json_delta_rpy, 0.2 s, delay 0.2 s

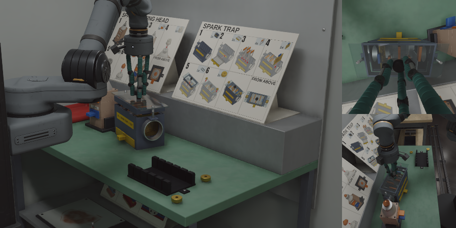R 556 144 175, 0 1 -100, -47 88 1, 30. Camera -563 -1228 625, 65 70 -29, 73 -68 1

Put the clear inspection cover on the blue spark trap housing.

{"arm": {"position": {"x": 0.0, "y": 0.5, "z": -4.5}, "grip": 0.00}}
